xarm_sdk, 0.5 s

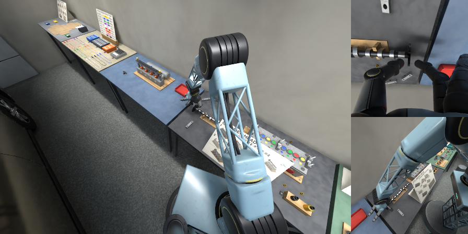R 734 325 108, 24 -9 -97, 35 94 0, 26, tips 0 -26 176, 30 122 159, 0 23 178, -30 122 160. Base. Camera 7 229 939, 54 20 -82, 35 -94 0
arm.set_servo_cartesian([734.3, 325.0, 108.4, 179.8, 14.8, 159.3])
arm.set_gripper_position(144)
arm.move_thumb(0.0, -25.7, 175.8)
arm.move_index(30.3, 122.4, 159.1)
arm.move_middle(0.0, 23.3, 178.1)
arm.move_ring(-30.3, 121.9, 159.5)
base.move(0.0, 0.0, 0.0)

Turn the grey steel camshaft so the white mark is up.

arm.set_servo_cartesian([739.8, 323.2, 85.0, 179.9, 15.0, 159.3])
arm.set_gripper_position(145)
arm.move_index(30.3, 125.2, 156.4)
arm.move_middle(0.0, 23.3, 178.0)
arm.move_ring(-30.3, 125.9, 155.5)
base.move(-0.2, 0.0, 0.0)
